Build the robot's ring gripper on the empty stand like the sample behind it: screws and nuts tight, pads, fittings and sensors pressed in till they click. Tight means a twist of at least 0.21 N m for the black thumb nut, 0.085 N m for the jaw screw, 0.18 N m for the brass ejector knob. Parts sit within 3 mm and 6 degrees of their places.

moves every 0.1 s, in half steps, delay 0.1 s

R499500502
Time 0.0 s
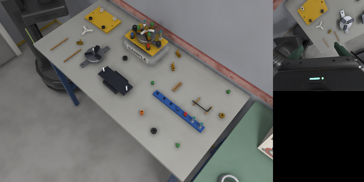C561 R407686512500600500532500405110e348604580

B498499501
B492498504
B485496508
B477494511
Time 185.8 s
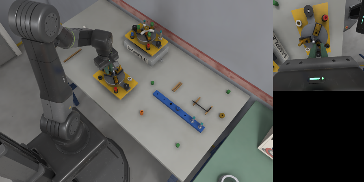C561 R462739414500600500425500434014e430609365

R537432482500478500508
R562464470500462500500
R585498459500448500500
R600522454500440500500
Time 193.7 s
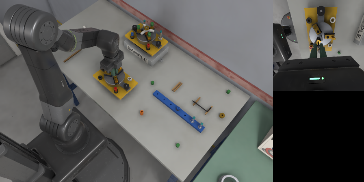C561 R470733406500600500564500577009e431607357

R498522499
R500518500
hold
hold
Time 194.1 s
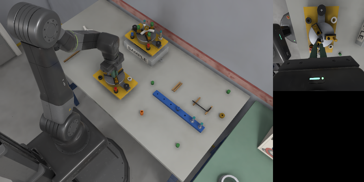C561 R470737406500600500564500577009e432608361

R499500497
hold
hold
R500506500
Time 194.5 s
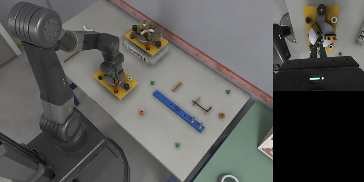C561 R470738406501600500564500576009e432608361

R500512500
R500514500
R499512497
R499508497
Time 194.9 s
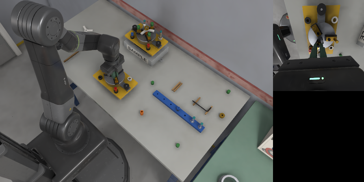C561 R470740406500600500564500577009e433608363

hold
hold
R499502497499544502500
R499502497499588502500
R499502497500606500500
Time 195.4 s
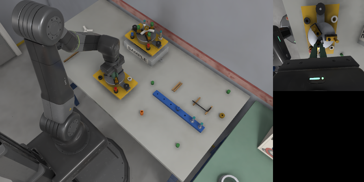C561 R470741406500600500573500568009e433609363

R499502497500608500500
R499502497500608500500
R499502497499600502510
R499502497499564502506
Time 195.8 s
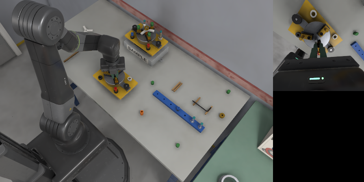C561 R470741406500600500600500497009e433609363

hold
R501502498500504500500
R501500498500496500500
R501498496500466500500
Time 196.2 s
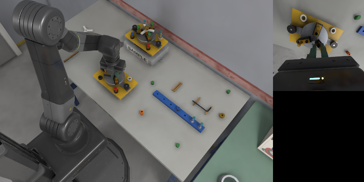C561 R470741406500600500595500469015e434609364

R501500492500436500500
R502500488502424501500
R504500489502428501500
R508500495501454498500
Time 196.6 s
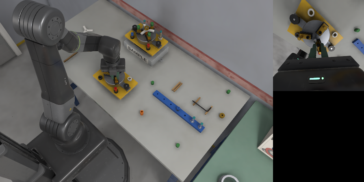C561 R470741405499600500600501507015e434609363

R509500503
R502500518500498500500
R495500532
R487498525
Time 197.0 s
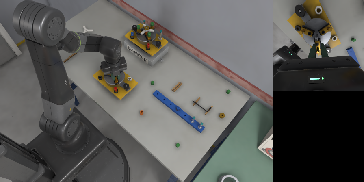C561 R471741405499600500596501528016e434609364

R482498504
R489500479
R504500467
R512500473
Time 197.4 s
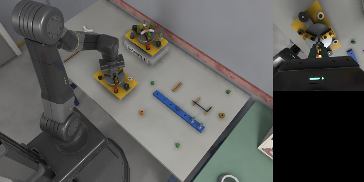C561 R469741407500600501596500528016e433609364

R517498494
R508500518
R495500530
R487500523
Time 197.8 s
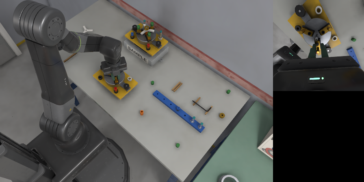C561 R471741405499600500596501527015e434609364

R483500505
R488500481
R503498469
R512498473
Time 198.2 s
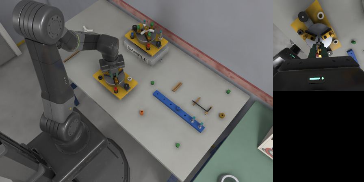C561 R469741407500600500596500527016e433609364

R518498492
R510500519
R495500532
R487500525
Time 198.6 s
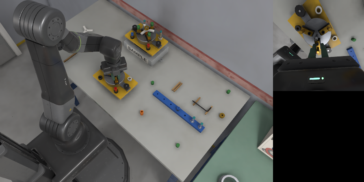C561 R471741405499600500596501527016e434609364

R482500502
R491500479
R504498467
R512500474
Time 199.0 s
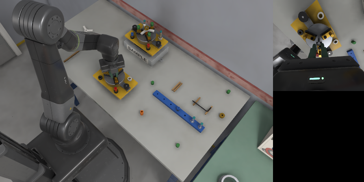C561 R469741407500600500596500527015e433609364

R517498494
R508500518
R495500530
R487500523
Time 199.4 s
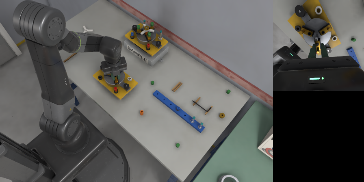C561 R471741405499600500596501527016e434609364

R482500502
R491498479
R503498469
R512498474
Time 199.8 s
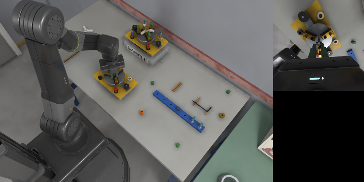C561 R469741407500600500596500527016e433609364

R517498494
R509500516
R495500530
R487500523
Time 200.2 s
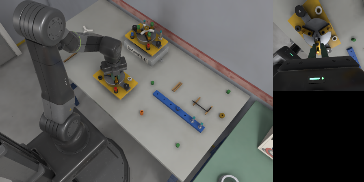C561 R471741405499600500596501527015e434609364

R482500504
R491500479
R504498467
R512498474
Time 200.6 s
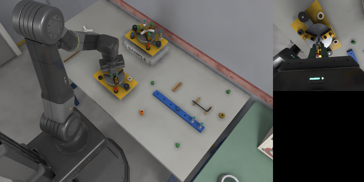C561 R469741407500600500596500527015e433609364

R517498494
R508500518
R495500530
R487500523
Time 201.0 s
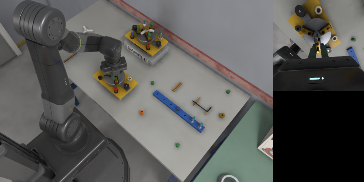C561 R471741405499600500596501527015e434609364

R482500502
R491500479
R503498469
R512500474
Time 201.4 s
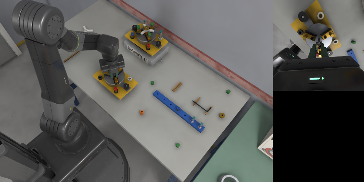C561 R469741407500600500596500527015e433609364

R517500494
R511500517
R495498530
R487498525
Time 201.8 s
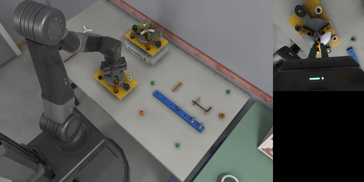C561 R471741405499600500596501527016e435609364

R482500502
R489500479
R504500467
R512500473
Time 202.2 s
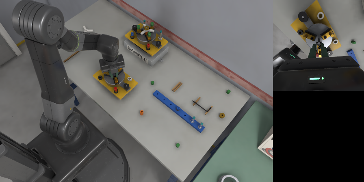C561 R469741407500600501596500527016e433609364

R517498494
R510498519
R495500530
R487500523
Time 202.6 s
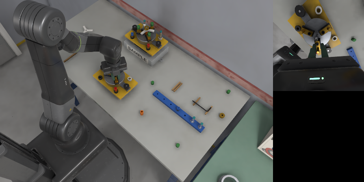C561 R471741405499600500596501527016e434609364

R482500504
R491498479
R504498467
R512500474
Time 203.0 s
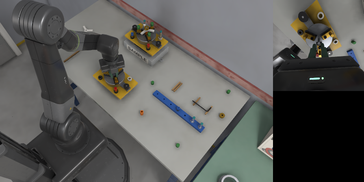C561 R469741407500600501596500527015e433609364

R517500494
R509500516
R497498531
R498498527
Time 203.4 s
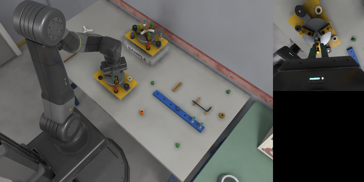C561 R471741405499600500596501527015e434609364

R501500513
hold
hold
R494498500
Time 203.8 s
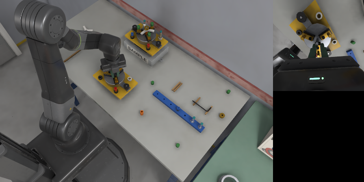C561 R470741408499600500596501527015e434609366

R486498493
R489500477
R503500469
R512500474
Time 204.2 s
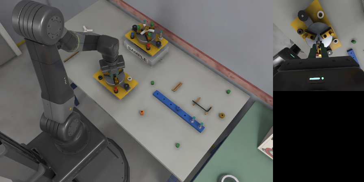C561 R469741406500600501596500527015e433609364

R517498494
R511498517
R495500530
R487500525
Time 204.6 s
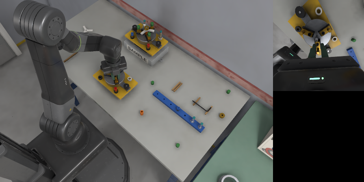C561 R471741406499600500596501527016e434609364

R483500506
R490500481
R501498468
R505500474
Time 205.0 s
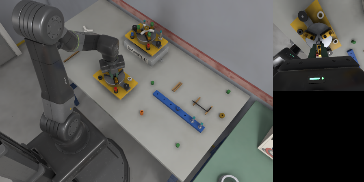C561 R469741407500600501596500527015e433609364

R505498491497494501500
R503500503497464501500
R502500507500434500500
R500500506500422500500
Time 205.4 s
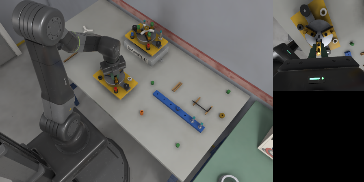C561 R470741405500600500590500544015e434609363

R499500504500426500486
R497500501500452500500
hold
hold
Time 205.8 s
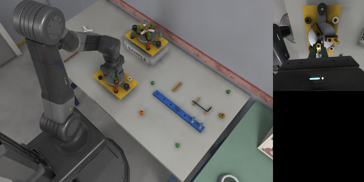C561 R470741406500600500563500578010e434609364

hold
hold
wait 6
R499498497500546500500
R499498497500582500500
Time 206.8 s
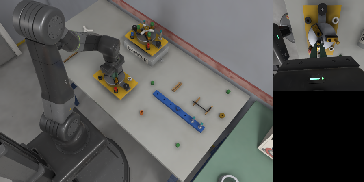C561 R470741406500600500566500575008e434609364

R499498497500562500500
R499498497500524500500
hold
hold
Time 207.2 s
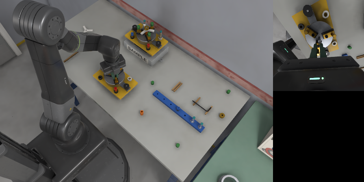C561 R470741406500600501589500547009e434609364

R499498497500546500500
R499498497499584502500
R499498497499564502500
hold
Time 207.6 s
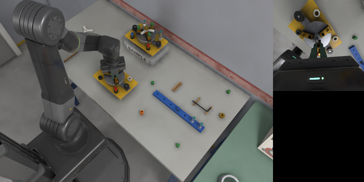C561 R470741406500600500599500512009e434609364

hold
hold
R498500499500500500510
R498500499500500500505
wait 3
